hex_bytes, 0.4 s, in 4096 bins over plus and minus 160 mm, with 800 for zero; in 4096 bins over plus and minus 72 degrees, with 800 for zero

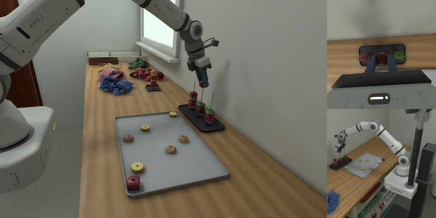R 186 239 808, 36 92 12, 35 -1 -94, 30. Base. Camera 412, 2 42 91, 100 -4 0

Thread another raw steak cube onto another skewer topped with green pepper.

6E97F7AB7800800800C10800800800
